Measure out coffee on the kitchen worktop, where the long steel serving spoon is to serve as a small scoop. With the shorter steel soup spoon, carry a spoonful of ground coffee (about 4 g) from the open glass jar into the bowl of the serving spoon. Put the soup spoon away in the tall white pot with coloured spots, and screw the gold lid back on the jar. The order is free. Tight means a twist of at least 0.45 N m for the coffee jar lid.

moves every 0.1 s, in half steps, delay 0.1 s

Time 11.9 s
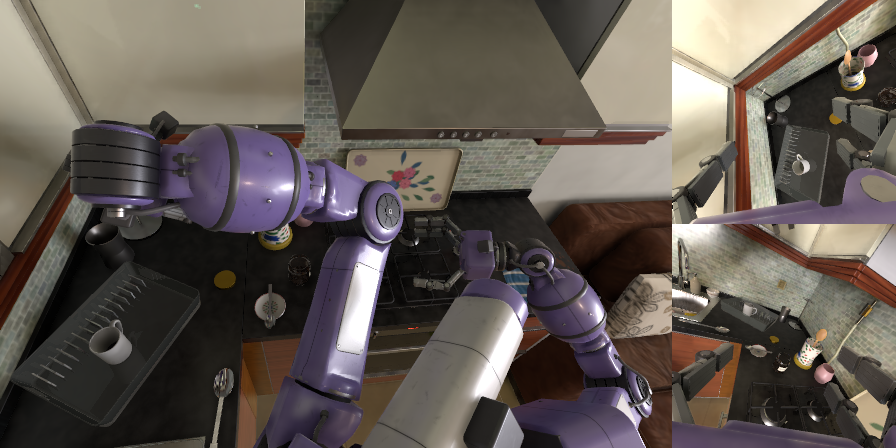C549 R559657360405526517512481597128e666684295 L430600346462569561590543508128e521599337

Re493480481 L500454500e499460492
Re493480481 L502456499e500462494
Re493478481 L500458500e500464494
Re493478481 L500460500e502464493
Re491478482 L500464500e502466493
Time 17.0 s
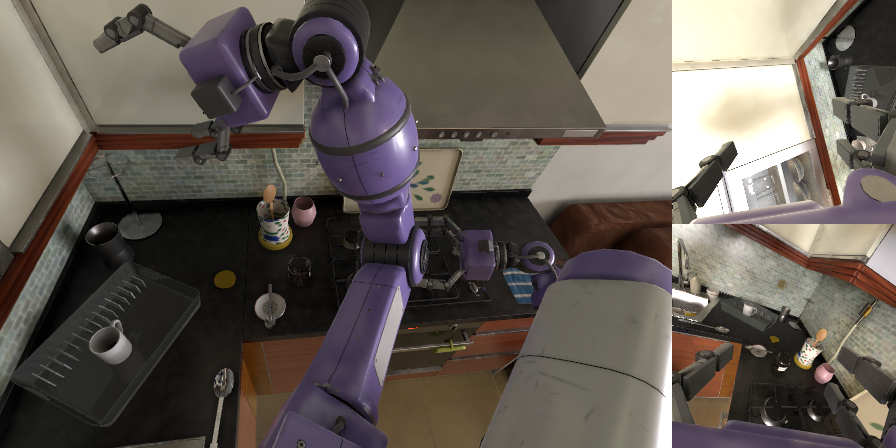C549 R559657360405526517512481597128e655663277 L447560343411541518542591501128e533613327

L493450488505502530500e425536516
L503446492501504536500e413540514
L514446497497506542500e404544507
L528454506492508546500e396550501
L545460517485510551500e390550493
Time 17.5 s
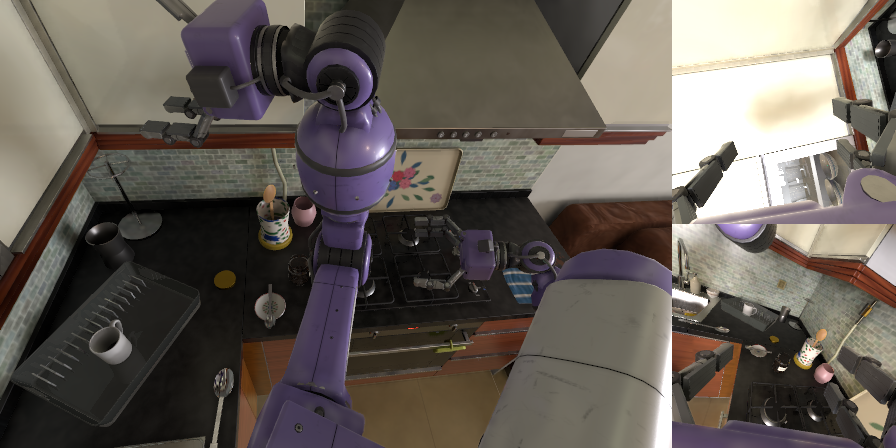C549 R559657360405526517512481597128e655663277 L447546340403512522512599503128e511623331

L559478531477512556500e384554482
L572496543469514559500e379552474
L582524557461514560500e377550464
L587554565455514560500e379544452
L585586572446514561500e380538443
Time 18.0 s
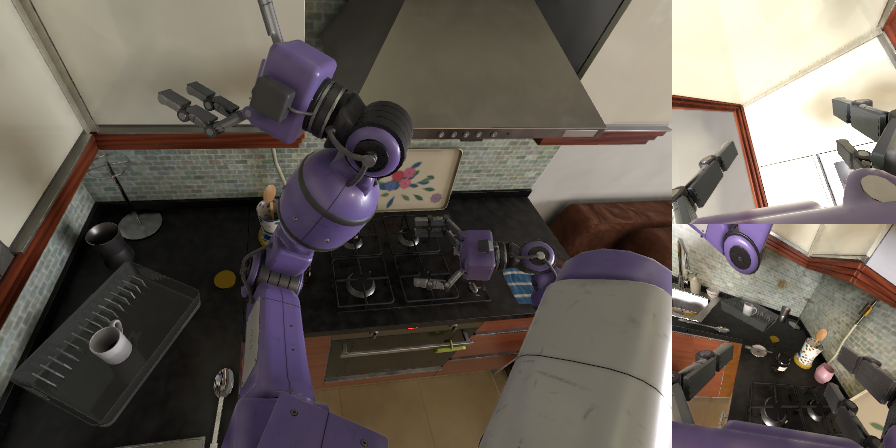C549 R559657360405526517512481597128e655663277 L465543349412468536460590481128e480637325

L577620573439514560500e383532435
L564652566433512555500e389524429
L546674553432510552500e397514426
L527692537429508549500e404506423
L509700518430506546500e414500426
